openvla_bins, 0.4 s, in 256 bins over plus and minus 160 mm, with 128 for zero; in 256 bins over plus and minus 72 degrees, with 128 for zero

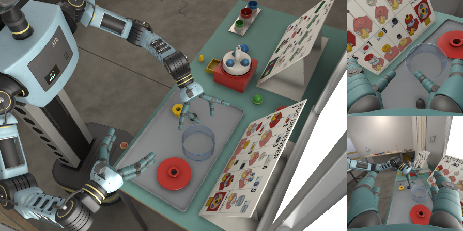R -117 87 829, 53 -69 49, 85 48 -24, 112, tips 19 -66 131, 19 66 131, -19 66 131, -19 -66 131. L 111 7 1091, 48 86 16, -87 45 17, 112, tips 19 92 115, 19 -93 114, -19 -29 131, -19 29 131. Base. Camera 1061, -7 -55 -83

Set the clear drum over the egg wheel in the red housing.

128 128 128 128 128 128 255 128 128 128 128 128 128 128 128 128 128 128 128 116 153 127 116 110 129 255 128 128 128 128 128 128 128 128 128 128 128 128 128 128 128
